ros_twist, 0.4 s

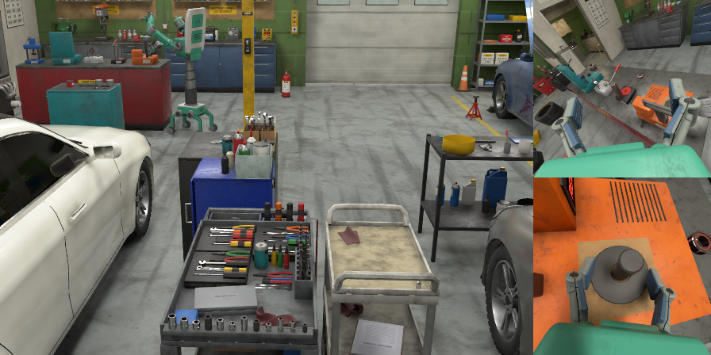R 693 -57 514, 71 6 -70, 9 -100 0, 76. L 550 200 1014, 89 -38 -26, -44 -88 -19, 116. Base. Camera -4410 6649 1643, 42 -85 -33, -90 -44 0

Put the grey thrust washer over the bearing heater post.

right_twist: {linear: {x: 0.000, y: 0.000, z: 0.000}, angular: {x: 0.00, y: 0.00, z: 0.00}}
right_gripper: {position: 0.104}
left_twist: {linear: {x: 0.000, y: 0.000, z: 0.000}, angular: {x: 0.00, y: 0.00, z: 0.00}}
left_gripper: {position: 0.116}
cmd_vel: {linear: {x: 0.000, y: 0.000}, angular: {z: 0.000}}
